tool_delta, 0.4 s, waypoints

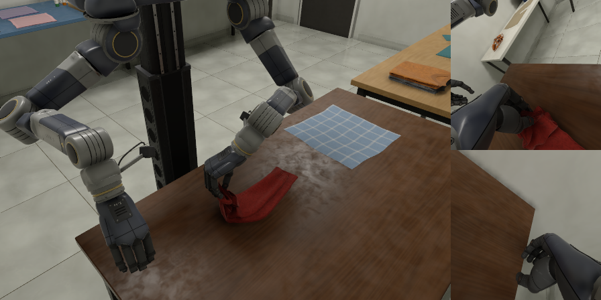R -182 582 441, 0 100 0, 60 0 -80, 28, tips 15 25 124, 21 69 125, 4 68 125, -12 69 122, -28 71 109. L -24 634 685, 0 100 -8, 99 1 15, 0, tips 15 -37 126, 21 -52 126, 4 -50 127, -12 -47 121, -28 -49 109. Base. Camera 835, -1 59 81, 100 1 0

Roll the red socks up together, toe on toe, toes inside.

R500500500500500500501t500500500i500500500m500500500r500500500l499500500 L494549494549497472500t501483494i499509497m501506497r500499500l501500500 B500500500
